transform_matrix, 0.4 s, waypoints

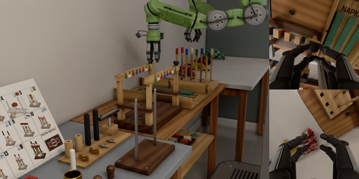R 504 -348 1037, 1 3 -100, 56 83 4, 33, tips 18 -25 146, 18 25 147, -18 24 146, -18 -25 147. L 454 378 1018, -1 2 -100, 26 -97 -2, 20, tips 20 18 146, 18 -18 146, -18 -4 146, -18 5 145. Base. Camera -247 1824 1301, 47 -84 -26, -87 -49 -2
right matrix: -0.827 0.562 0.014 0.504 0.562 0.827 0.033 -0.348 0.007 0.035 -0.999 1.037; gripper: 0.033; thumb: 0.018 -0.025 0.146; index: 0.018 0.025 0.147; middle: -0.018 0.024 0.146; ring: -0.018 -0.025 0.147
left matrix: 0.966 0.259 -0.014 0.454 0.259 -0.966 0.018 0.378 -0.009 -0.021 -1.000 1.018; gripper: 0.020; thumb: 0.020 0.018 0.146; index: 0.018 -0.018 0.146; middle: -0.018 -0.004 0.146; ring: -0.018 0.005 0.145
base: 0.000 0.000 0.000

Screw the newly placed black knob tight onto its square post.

right middle: -0.018 0.023 0.147; ring: -0.018 -0.024 0.147
left matrix: 1.000 -0.010 -0.012 0.454 -0.009 -1.000 0.021 0.382 -0.012 -0.021 -1.000 1.019; gripper: 0.005; thumb: 0.018 -0.012 0.130; index: 0.019 0.024 0.120; middle: -0.018 0.036 0.115; ring: -0.018 -0.032 0.116
